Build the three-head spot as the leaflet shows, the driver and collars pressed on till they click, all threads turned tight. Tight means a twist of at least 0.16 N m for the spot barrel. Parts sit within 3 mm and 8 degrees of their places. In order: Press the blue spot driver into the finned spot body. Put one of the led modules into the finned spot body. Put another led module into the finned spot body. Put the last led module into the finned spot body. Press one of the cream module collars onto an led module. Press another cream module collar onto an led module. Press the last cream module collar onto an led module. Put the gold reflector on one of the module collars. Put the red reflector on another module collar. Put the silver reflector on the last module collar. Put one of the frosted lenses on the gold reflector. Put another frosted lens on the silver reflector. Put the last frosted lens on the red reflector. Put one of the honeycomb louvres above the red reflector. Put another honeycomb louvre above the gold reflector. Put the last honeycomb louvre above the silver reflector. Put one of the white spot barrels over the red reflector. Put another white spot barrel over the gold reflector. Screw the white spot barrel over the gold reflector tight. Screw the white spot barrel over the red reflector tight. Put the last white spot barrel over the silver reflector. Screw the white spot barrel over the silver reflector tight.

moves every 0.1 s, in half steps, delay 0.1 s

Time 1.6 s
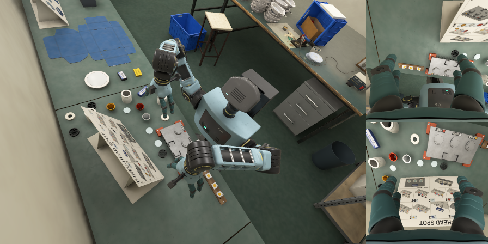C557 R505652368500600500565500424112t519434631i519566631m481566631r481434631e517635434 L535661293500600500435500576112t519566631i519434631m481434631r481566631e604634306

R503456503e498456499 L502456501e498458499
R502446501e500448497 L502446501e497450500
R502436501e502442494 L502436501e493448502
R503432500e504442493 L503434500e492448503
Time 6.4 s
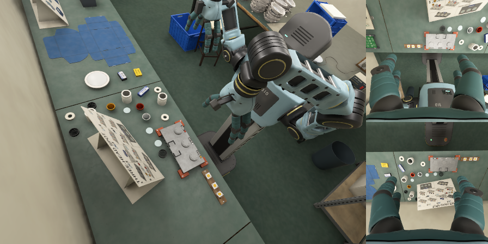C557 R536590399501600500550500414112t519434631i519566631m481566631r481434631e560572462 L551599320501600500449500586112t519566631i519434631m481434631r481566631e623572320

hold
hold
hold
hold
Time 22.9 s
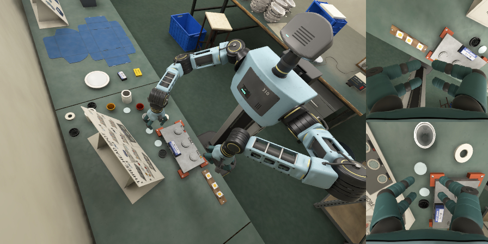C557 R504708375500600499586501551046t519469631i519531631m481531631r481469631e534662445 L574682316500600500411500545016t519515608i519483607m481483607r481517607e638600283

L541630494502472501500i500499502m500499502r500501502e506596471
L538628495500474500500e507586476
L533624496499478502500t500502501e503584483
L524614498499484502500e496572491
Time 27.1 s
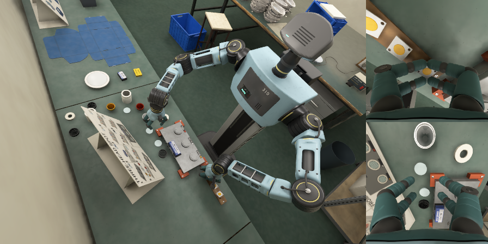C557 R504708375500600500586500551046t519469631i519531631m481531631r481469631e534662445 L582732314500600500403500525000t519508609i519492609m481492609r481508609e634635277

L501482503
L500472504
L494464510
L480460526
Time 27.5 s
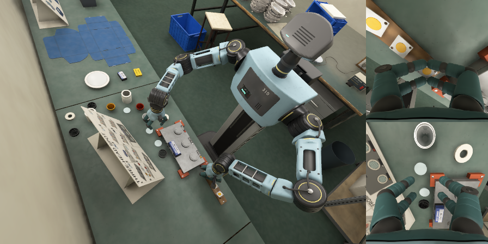C557 R504708375500600500586500551046t519469631i519531631m481531631r481469631e534662445 L582730314500600500403500525000t519507609i519492609m481492610r481508610e635634277

L462460545
L443460569
L428460583e407490540
L424468590
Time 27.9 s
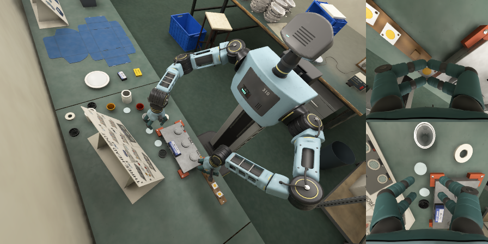C557 R504708375500600500586501551046t519469631i519531631m481531631r481469631e534662445 L575722322500600500403500525000t519507609i519492609m481492610r481508610e630632278

L427478589
L440492574
L456500555
L476502532
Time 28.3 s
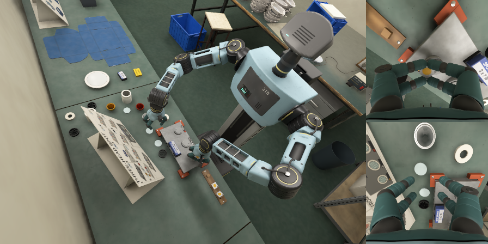C557 R504708375500600500586501551046t519469631i519531631m481531631r481469631e534662445 L564719334501600499403501525000t519507609i519492609m481492610r481508610e614631287

hold
hold
hold
hold
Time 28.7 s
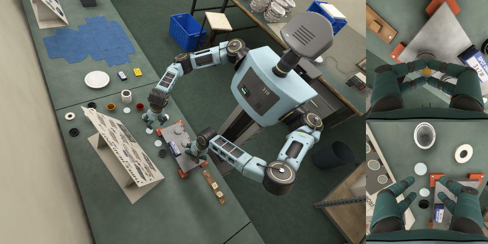C557 R504708375500600500586501551046t519469631i519531631m481531631r481469631e534662445 L561719338500600500403500525000t519507609i519492609m481492610r481508610e611633290

hold
L501500498
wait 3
L505510496500498500500
L504522493500496500500
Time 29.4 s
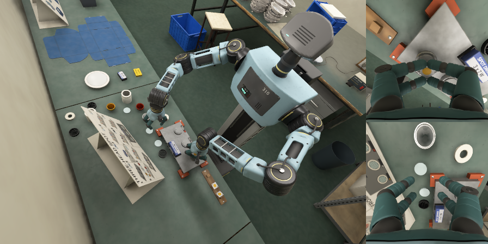C557 R504708375500600500586500551046t519469631i519531631m481531631r481469631e534662445 L561719338500600500403500525000t519507609i519492609m481492610r481508610e611633290

L504526493
L504524498
L503514499499498502500
hold
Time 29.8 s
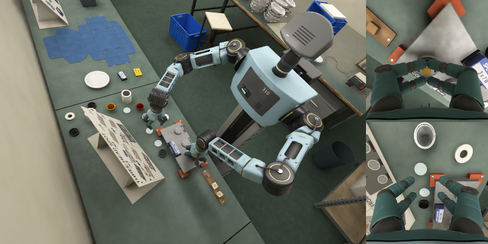C557 R504708375500600500586500551046t519469631i519531631m481531631r481469631e534662445 L561723337500600500403500523000t519507609i519492609m481492610r481508610e611635290

hold
hold
Lr500495497
Lt500500499i500501498m500502498r500498498
Lt500505500i500495499m500496499r500505499
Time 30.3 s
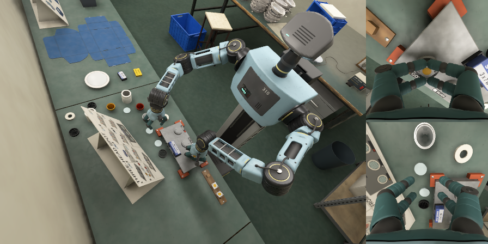C557 R504708375500600499586501551046t519469631i519531631m481531631r481469631e534662445 L561724337500600500403500523000t519507609i519492609m481492610r481508610e611635290

L502502501500500500500t500509500i500491500m500492499r500509499
L502500501t500510501i500490501m500491500r500509500
Li500494500m500491500r500507500
Lt500504500i500496500m500493500r500503500
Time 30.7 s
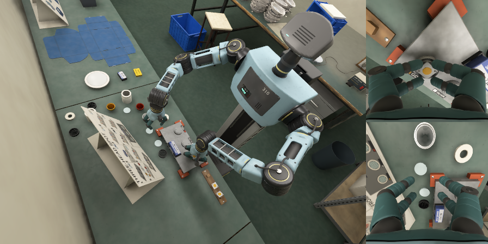C557 R504708375500600499586501551046t519469631i519531631m481531631r481469631e534662445 L561724337500600500403500523015t519516609i519485609m481485609r481515609e611635290

Lt500501500i500498500m500495500r500501500
L503496499i500499500m500499500
L510480492t500499500m500502500
L518464481
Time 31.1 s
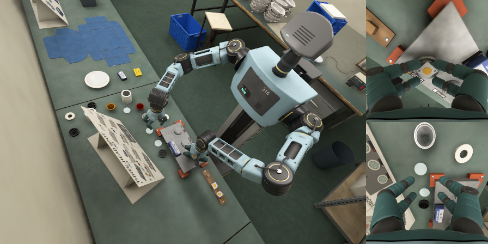C557 R504708375500600500586500551046t519469631i519531631m481531631r481469631e534662445 L561724337500600500403500523020t519518609i519482609m481480609r481517609e611635290

L539464453i500501500
L561476429
L574490409500502500500e592480447
L581496402e602482449
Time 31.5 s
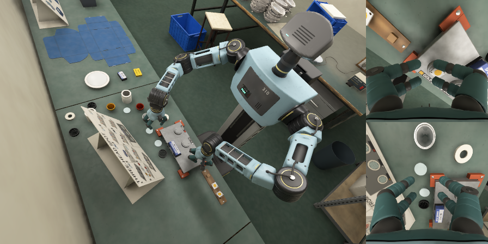C557 R504708375500600499586500551046t519469631i519531631m481531631r481469631e534662445 L568719329499600500403499523018t519517609i519483609m481482609r481517609e618632284

L581498402
L582500404
L576502410
L569506418499502497500
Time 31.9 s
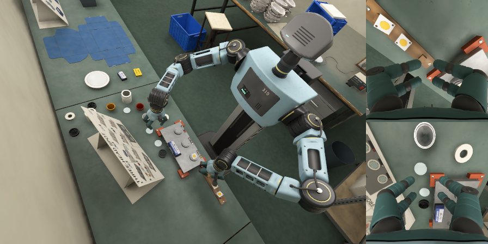C557 R504708375500600499586500551046t519469631i519531631m481531631r481469631e534662445 L581719312499600500403499524018t519517609i519483609m481482609r481517609e637629276

L554510436
L538512455
L521510475
hold
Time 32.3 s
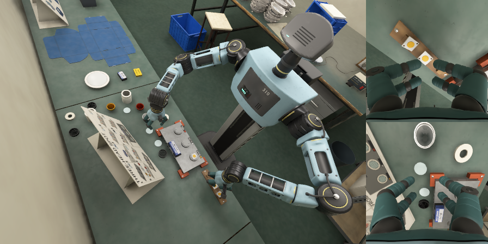C557 R504708375500600500586500551046t519469631i519531631m481531631r481469631e534662445 L589720302500600500403500525018t519517609i519483609m481482609r481517609e651630274

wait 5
L501498503
hold
hold
L500514507
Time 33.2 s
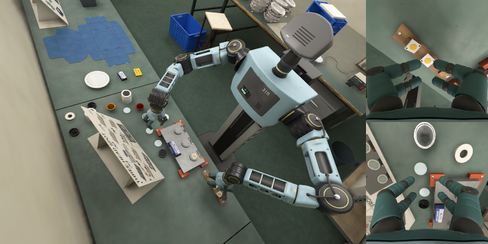C557 R504708375500600500586500551046t519469631i519531631m481531631r481469631e534662445 L590721301500600500403500525018t519517609i519483609m481482609r481517609e652630274

L499532509
L499546509
L500548504501500503500
L501542503
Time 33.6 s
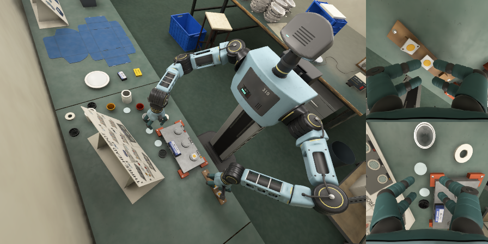C557 R504708375500600500586501551046t519469631i519531631m481531631r481469631e534662445 L590726302500600500403500525018t519517609i519483609m481483609r481517609e650631274

L502534501
L501522503
hold
hold
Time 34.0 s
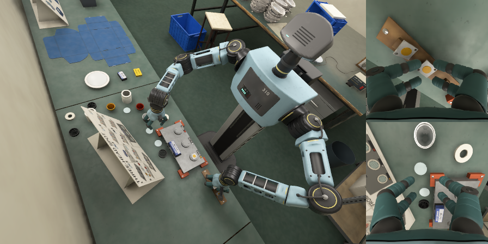C557 R504708375500600500586501551046t519469631i519531631m481531631r481469631e534662445 L590732302499600500403499525018t519517609i519483609m481483609r481517609e648634274

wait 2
Lt500495500i500505500m500505500r500495500
hold
Lt500495500i500505500
Lt500495500i500505500m500505500r500495500
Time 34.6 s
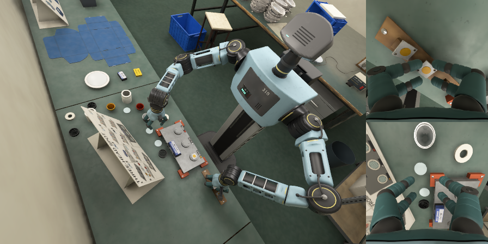C557 R504708375500600500586501551046t519469631i519531631m481531631r481469631e534662445 L590732302499600500403499525012t519514609i519486609m481485609r481514609e648634274

Lt500495500i500505500m500505500r500495500
Lt500495500i500505500r500495500
Lt500495500i500505500m500505500r500495500
Lt500500499i500501500m500501500r500499500
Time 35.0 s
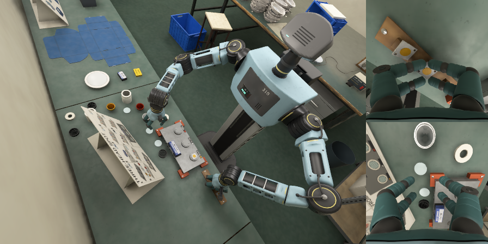C557 R504708375500600500586500551046t519469631i519531631m481531631r481469631e534662445 L590732302499600500403499525002t519509609i519491609m481490609r481510609e648634274

Lt500497498i500504498m500504498r500496498
L502500501
L502496501
L502488501
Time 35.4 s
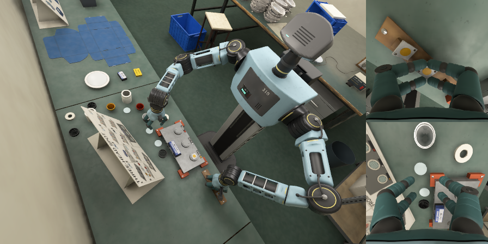C557 R504708375500600500586500551046t519469631i519531631m481531631r481469631e534662445 L590732302499600500403499525000t519508609i519492609m481491609r481508609e648634274

L500478504
L495468509
L485464521
L471462541
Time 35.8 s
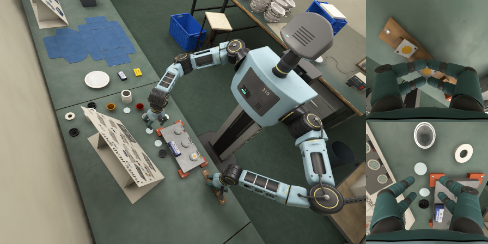C557 R504708375500600500586500551046t519469631i519531631m481531631r481469631e534662445 L589729302499600500403499525000t519507609i519492609m481491609r481508609e648633274

L457466565
L440466586
L429468600e391494527
L424470609
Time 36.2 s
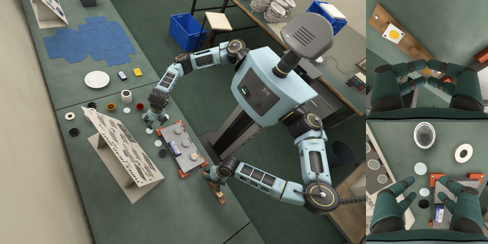C557 R504708375500600500586501551046t519469631i519531631m481531631r481469631e534662445 L584724309499600500403499525000t519507609i519492609m481491609r481508609e641632275

L421474611500500500500
L422480612i500504497m500504497
L421486614m500504498
L422492612m500504497
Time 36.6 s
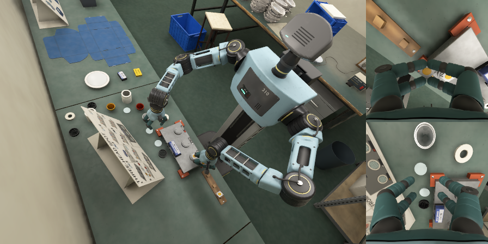C557 R504708375500600500586501551046t519469631i519531631m481531631r481469631e534662445 L571719327500600500403500525000t519507609i519492609m481491609r481508609e621632282

L423498610t500497498r500496497
L427502603i500505497m500505497r500495497e413514584
L438506589e433514574
L450506568
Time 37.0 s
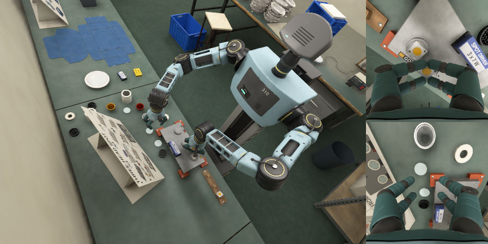C557 R504708375500600500586501551046t519469631i519531631m481531631r481469631e534662445 L557718348500600499403500525000t519507609i519492609m481491609r481508609e605635295

L469506544
hold
hold
hold
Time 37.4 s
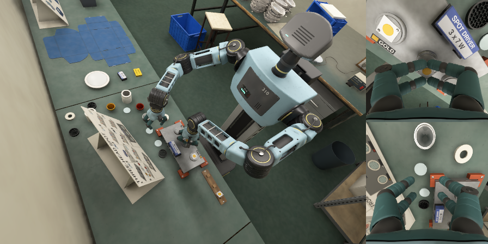C557 R504708375500600499586501551046t519469631i519531631m481531631r481469631e534662445 L550719357500600500403500525000t519507609i519492609m481491609r481508609e598637304

hold
hold
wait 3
L502500497
hold
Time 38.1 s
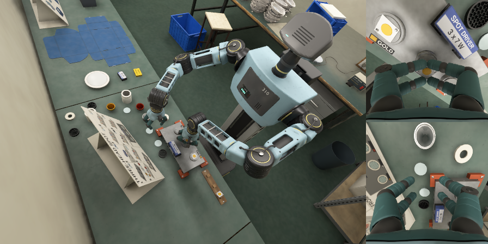C557 R504708375500600499586500551046t519469631i519531631m481531631r481469631e534662445 L550719357499600500403499525000t519507609i519492609m481491609r481508609e598637304

hold
hold
L503508495
L504518493
L504524493
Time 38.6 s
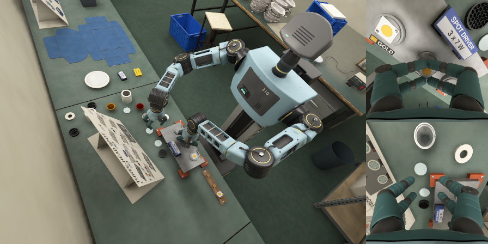C557 R504708375500600499586500551046t519469631i519531631m481531631r481469631e534662445 L550720357499600500403499525000t519507609i519492609m481491609r481508609e598637304

L504522498
L503514499
L502506501500500500500
hold
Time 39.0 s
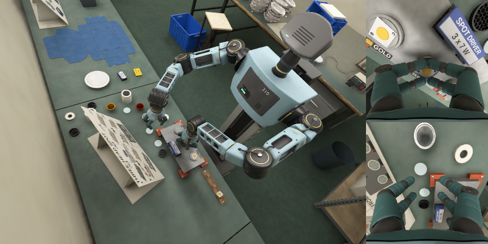C557 R504708375500600499586500551046t519469631i519531631m481531631r481469631e534662445 L550723356499600500403500525000t519507609i519493609m481492609r481508609e598639304

hold
Li500503498m500503498r500497498
hold
Lt500499499i500502498m500502498r500498498
Lt500506499i500495499m500495499r500505499
Lt500513500i500487500m500488500r500512500
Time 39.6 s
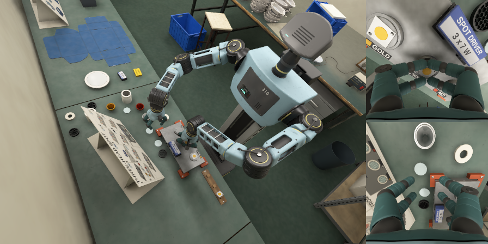C557 R504708375500600499586501551046t519469631i519531631m481531631r481469631e534662445 L550724356500600500403500525000t519507609i519492609m481492609r481508610e598639304

Lt500515500i500485500m500486500r500514500
hold
Lr500507500
hold
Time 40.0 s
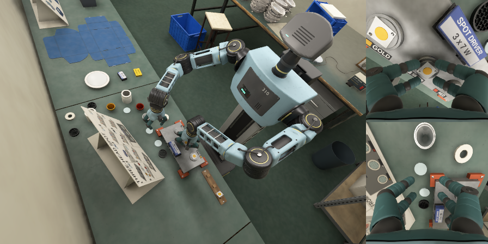C557 R504708375500600499586501551046t519469631i519531631m481531631r481469631e534662445 L550724356500600500403500525025t519521609i519480609m481480609r481520609e598639304

hold
L507488492498498499500
L515470483497494498500
L531460460493486496500
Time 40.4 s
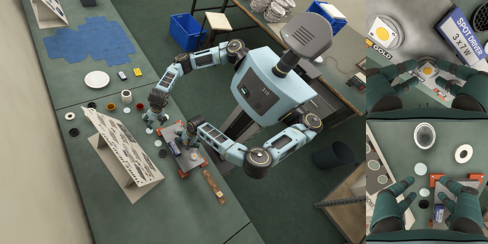C557 R504708375500600499586500551046t519469631i519531631m481531631r481469631e534662445 L550723355500600499403500524030t519523609i519477609m481477609r481523609e598639304

L550464432488478493500
L568476408483470490500
L576486394478466490500
L581492390476464490500
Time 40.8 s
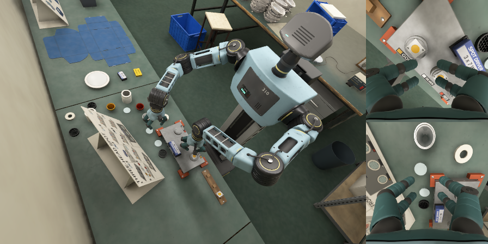C557 R504708375500600499586500551046t519469631i519531631m481531631r481469631e534662445 L558718344504600493401505511030t519523609i519477609m481477609r481524609e603634297

L581496390474464489500
L580498392471464490500e548476458
L580500392469464489500
L580502392468466491500
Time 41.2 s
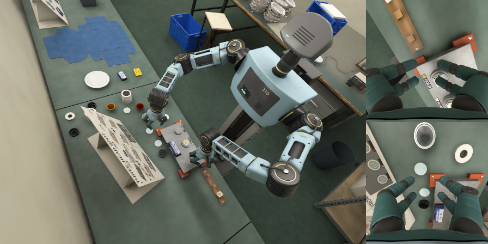C557 R504708375500600499586500551046t519469631i519531631m481531631r481469631e534662445 L571717325511597480401509490030t519523609i519477609m481477609r481524609e612630288

L580504392467466492500
L581504390468466495500
L581504390467466497500
L579504393469468498500e568508468
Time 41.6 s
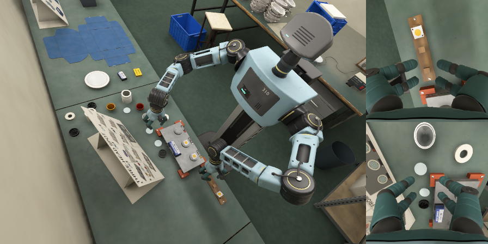C557 R504708375500600499586500551046t519469631i519531631m481531631r481469631e534662445 L584717307520592466405509469030t519523609i519477609m481477609r481524609e621628282

L573504399470472499500e568514471
L564504415475476499500e569526478
L551504433481482500500e553524485
L535504456486486501500e539516488
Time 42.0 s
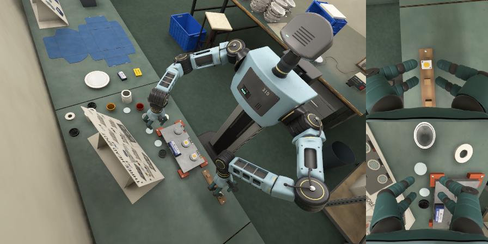C557 R504708375500600499586501551046t519469631i519531631m481531631r481469631e534662445 L596718291526586457412503453030t519523609i519477609m481477609r481524609e633630277

hold
L507500492
hold
hold
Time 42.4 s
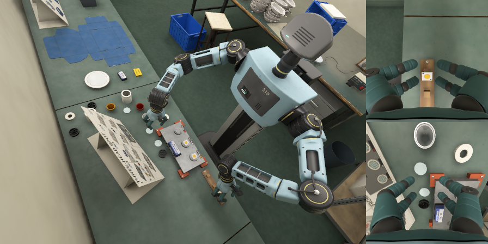C557 R504708375500600500586500551046t519469631i519531631m481531631r481469631e534662445 L599718286528584454414501449030t519523609i519477609m481477609r481524609e638632276

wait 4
L501500503
hold
hold
hold
L501514505
L500532507497500501500
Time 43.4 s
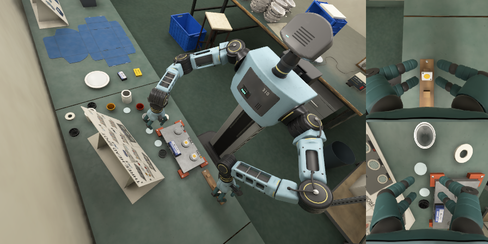C557 R504708375500600500586500551046t519469631i519531631m481531631r481469631e534662445 L599718286528584454414501449030t519523609i519477609m481477609r481524609e638632276

L500544507
L500548504
L501542503
L502536501
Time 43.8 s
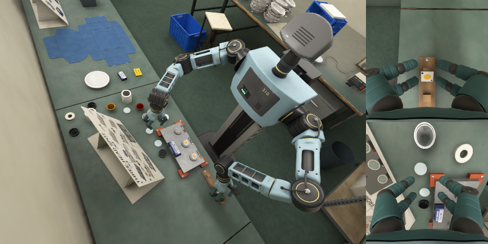C557 R504708375500600500586501551046t519469631i519531631m481531631r481469631e534662445 L598726287528584453414500449030t519523609i519477609m481477609r481524609e635635277

L502522501
hold
hold
hold
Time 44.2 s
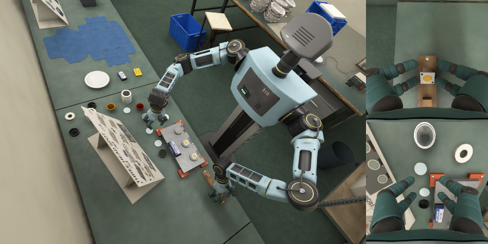C557 R504708375500600500586501551046t519469631i519531631m481531631r481469631e534662445 L598730287528584453414500449030t519523609i519477609m481477609r481524609e633637278

Lt500495500i500505500m500505500r500495500
hold
Lt500495500i500505500m500505500r500495500
Lt500495500i500505500m500505500r500495500
Lt500495500i500505500m500505500r500495500
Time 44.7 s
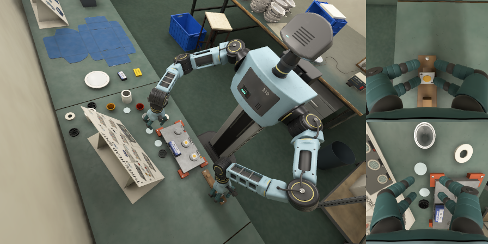C557 R504708375500600500586500551046t519469631i519531631m481531631r481469631e534662445 L598729287528584453414500449020t519518609i519482609m481482609r481519609e633637278

Lt500499499i500502499m500502499r500498498
Lt500498498i500504498m500505498r500495497
hold
Lt500498499r500495498
Li500502499
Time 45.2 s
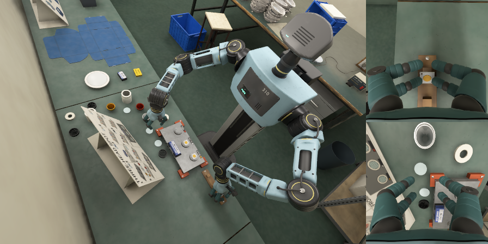C557 R504708375500600500586501551046t519469631i519531631m481531631r481469631e534662445 L598729287528584453414500449011t519514608i519487608m481484609r481517609e633637278

Lt500499500
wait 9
L502498501
L502496501
L502494501
L502490501
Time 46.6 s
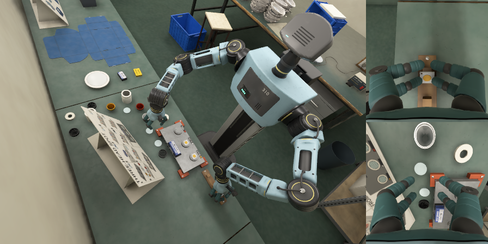C557 R504708375500600500586500551046t519469631i519531631m481531631r481469631e534662445 L598729287528584453414500449008t519513607i519488607m481484609r481517609e633637278

L502486501r500495497
L502482501m500505497
L499476506
L494472510502500501500
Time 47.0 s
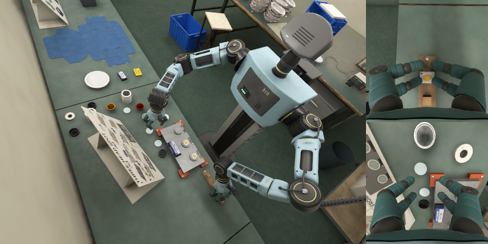C557 R504708375500600500586500551046t519469631i519531631m481531631r481469631e534662445 L598727287528584453414500449008t519513607i519488607m481484609r481517609e634636277

L481468524505500503500
L468466539510500506500
L450466561516500509500
L437468579522500513500e462490513
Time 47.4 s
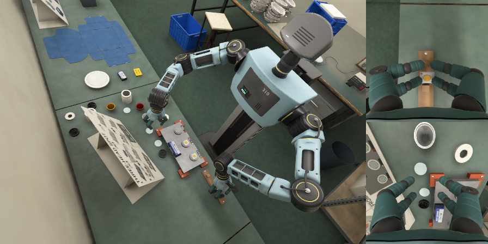C557 R504708375500600500586500551046t519469631i519531631m481531631r481469631e534662445 L595722291526586456414500449008t519513607i519488607m481484609r481517609e634635277

L425474592528502516500e456492516
L418478600531502518500
L414484603533500519500
L415488605534500520500
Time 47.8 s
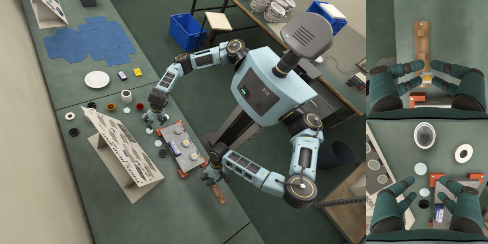C557 R504708375500600500586501551046t519469631i519531631m481531631r481469631e534662445 L582718307518593469414500450008t519513607i519488607m481484609r481517609e627633280

L415490605534500520500
L415490605533500519500
L418492600531500518500
L425496592528500516500
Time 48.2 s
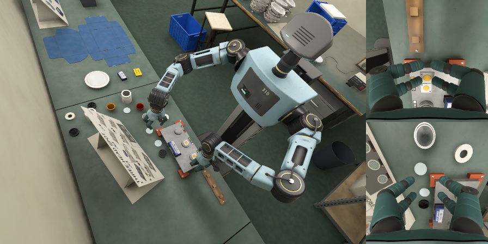C557 R504708375500600500586501551046t519469631i519531631m481531631r481469631e534662445 L569716322509598485414500450008t519513607i519488607m481484609r481517609e619636284

L440498574522500513500e462512529
L456500555514500511500
L475500531509500508500
hold
